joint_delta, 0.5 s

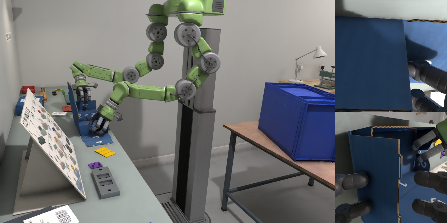R joints 10 1 45 56 103 -140 -36, 517 -95 96, -5 74 -67, -5 67 74, 48, tips 18 -32 131, 18 32 130, -18 32 131, -18 -33 130. L joints -18 -43 68 70 5 -71 -44, 512 118 16, 59 5 -80, -8 100 0, 0, tips 19 7 129, 18 -5 129, -18 -7 129, -18 8 129. Torso joints 825. Base. Camera 683 1350 505, -40 -87 -29, -92 40 5

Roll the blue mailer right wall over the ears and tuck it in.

R469493492507506554491499t501500500i500500500m500501500r500502500 L500506496491502499497501t500486490i500522483m500525481r500476482 B500500500
